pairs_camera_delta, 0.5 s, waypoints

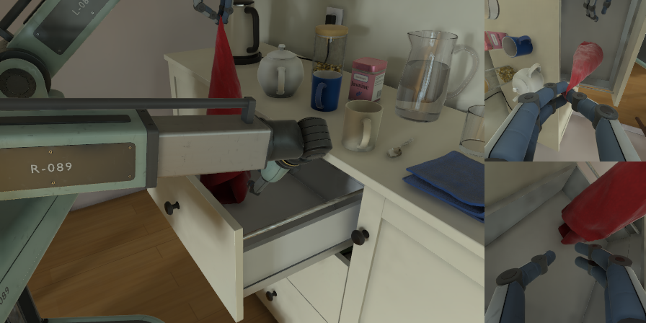R 29 30 876, -37 28 88, 31 -86 41, 27, tips 0 -23 145, 12 22 147, -12 22 146. L -50 -325 851, 26 69 67, -82 53 -23, 0, tips 0 7 147, 12 -4 148, -12 -4 148. Camera 1225, 0 -87 -50

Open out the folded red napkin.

R: position x=+6 y=+0 z=-7 rotation rx=-8.6 ry=+7.9 rz=+35.2 grip=+1 thumb thumb_x=+0 thumb_y=-1 thumb_z=+0 index index_x=+0 index_y=+1 index_z=+0 middle middle_x=+0 middle_y=+0 middle_z=+0 | L: position x=+0 y=+0 z=+0 grip=+1 thumb thumb_x=+0 thumb_y=-9 thumb_z=-4 index index_x=+0 index_y=+7 index_z=-3 middle middle_x=+0 middle_y=+7 middle_z=-3
